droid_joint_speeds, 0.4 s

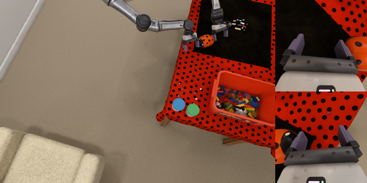R joints 79 -21 -86 49 27 -78 -99, 648 211 812, 76 -7 -64, -9 -100 0, 92. L joints 76 65 -82 87 -117 38 29, 665 464 812, 76 -5 -64, -7 -100 0, 92. Torso joints 298. Base. Camera 1178 -564 2187, -27 17 -95, 44 90 4

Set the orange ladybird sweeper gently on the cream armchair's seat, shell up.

[0.10, 0.55, 0.10, 0.98, 0.09, -0.46, 0.09, 0.00, 0.21, -0.01, -0.02, 0.48, -0.24, 0.39, 0.47, 0.00, -0.001, 0.000, 0.000, 0.000]
